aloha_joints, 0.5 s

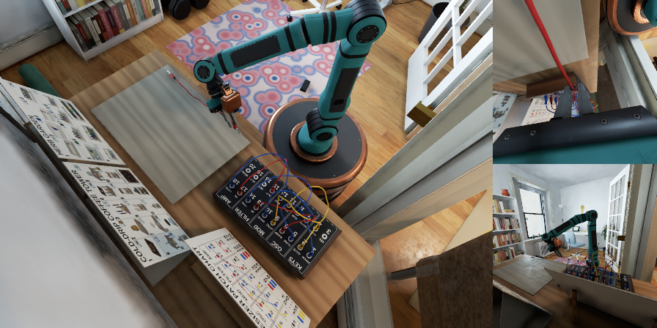R joints 49 -1 118 38 93 -133, 464 -253 113, 19 71 -68, -97 25 -2, 12. Base. Camera 1005 149 1113, -39 -23 -89, -60 79 6
[0.853, -0.018, 2.059, 0.661, 1.625, -2.330, 0.11, 0.000, 0.000, 0.000]

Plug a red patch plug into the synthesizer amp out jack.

[0.720, -0.223, 2.025, 0.603, 1.447, -1.333, 0.00, 0.000, 0.000, 0.000]
